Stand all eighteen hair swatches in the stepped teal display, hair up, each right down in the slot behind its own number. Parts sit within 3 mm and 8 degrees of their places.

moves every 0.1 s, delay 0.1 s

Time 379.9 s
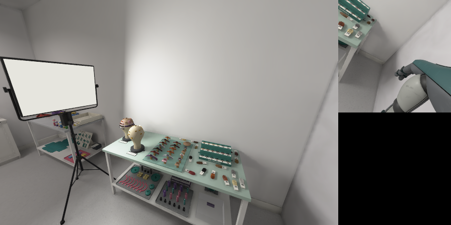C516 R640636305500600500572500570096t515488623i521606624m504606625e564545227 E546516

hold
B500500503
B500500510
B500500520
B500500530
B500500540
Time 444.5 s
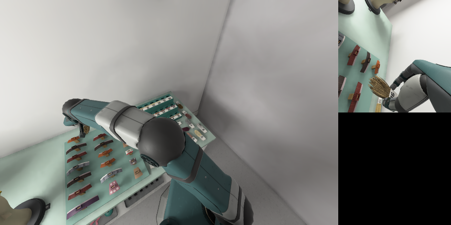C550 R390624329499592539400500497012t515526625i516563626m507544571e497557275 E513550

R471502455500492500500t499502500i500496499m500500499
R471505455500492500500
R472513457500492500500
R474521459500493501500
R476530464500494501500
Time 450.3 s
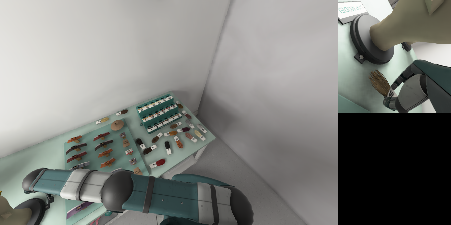C550 R353665278488594533404498471011t515528624i515563625m507544567e471591262 E513550

R516455543489520507500
R517458545488521508500
R518468548487522509500
R520480551486523510500
R521491554486523510500
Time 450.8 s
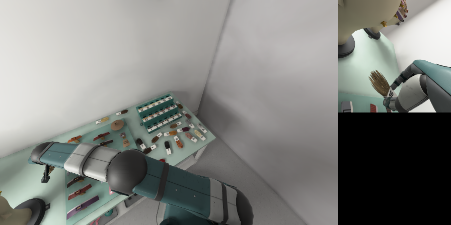C550 R361645301483597516403481512011t515528624i516563625m507544567e481573271 E513550

R521497555487522510500
R522500556487522511500
R523500558487522512500
R524500558489520511500
R523501555490518510500t501506499i501494499
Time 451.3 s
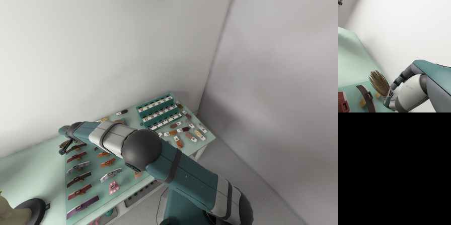C550 R372643330466594502422471556011t515528624i516563625m507544567e489569281 E513550

R520501549493515508500i500495499
R516501540495511506500
R509500523498506503500t500505499
R504500508
hold
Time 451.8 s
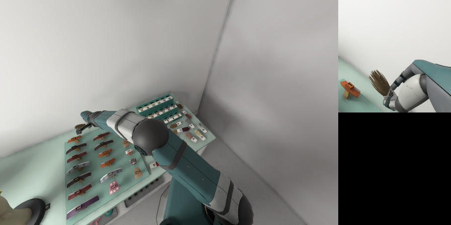C550 R380643349456590501439470573010t515528624i515563626m507544567e491570287 E513550

R501499501500500500500
hold
B500500494
B500500484
B500500471
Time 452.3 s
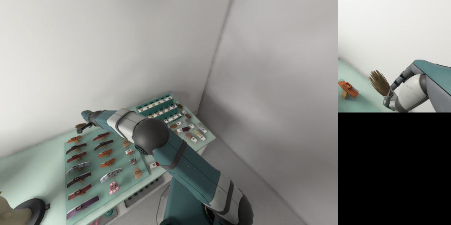C550 R380643349456590501439470573010t515528624i515563626m507544567e492570288 E513550

R501500501 B500500460
B500500451
B500500443
R501500500 B500500435
B500500429
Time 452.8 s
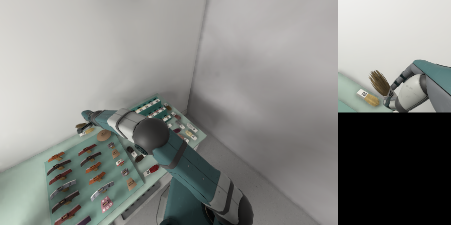C550 R380643349456590501439470573010t515528624i515563626m507544567e493569289 E513550

B500500425
B500500422
B500500421
R501499501 B500500423
B500500426
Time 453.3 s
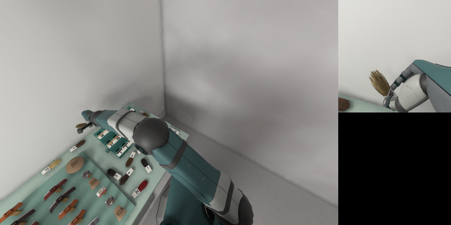C550 R380643349456590501439470573010t515528624i515563626m507544567e493569289 E513550

B500500430
R500500500 B500500436
B500500444
R500500499500500500500 B500500454
B500500464
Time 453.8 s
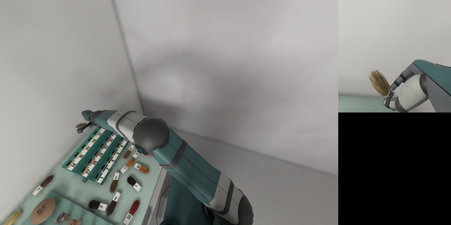C550 R380643349456590501439470573010t515528624i515563626m507544567e492570288 E513550

B500500474
R500500500 B500500486
R499500499t499505499i501494498 B498500496
B490500500
B478500500
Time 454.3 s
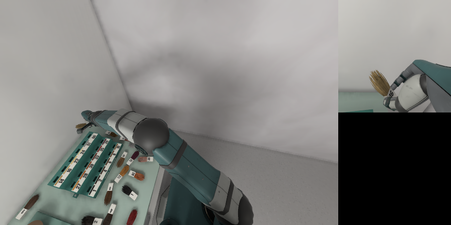C550 R380643349456590501439470573010t514528624i515563625m507544567e491570286 E513550

B466500500
B455500500
B447500499
B440500499
B437500499
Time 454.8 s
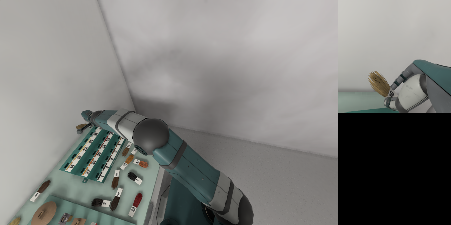C550 R380643349456590501439470573010t514528624i515562625m507544567e490570284 E513550

B435500498
Rt502505499 B437500498
B440500498
B446500499
B454500499
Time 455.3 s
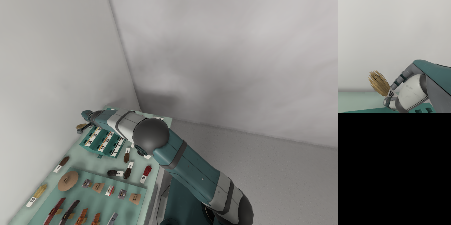C550 R380643349456590501439470573011t515527625i515562625m507544567e491570285 E513550

B465500499
B476500499
B489500500
B494500500
B487500501
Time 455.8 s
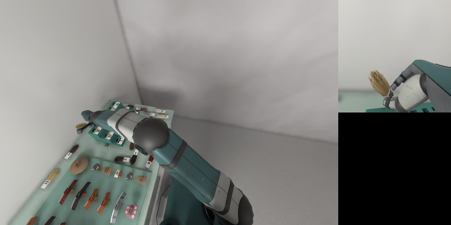C550 R380643349456590501439470573011t515527625i515562625m507544567e491570288 E513550

B474500501
Rt500507499 B462500502
Rt500506499 B452500502
B444500503
B439500503
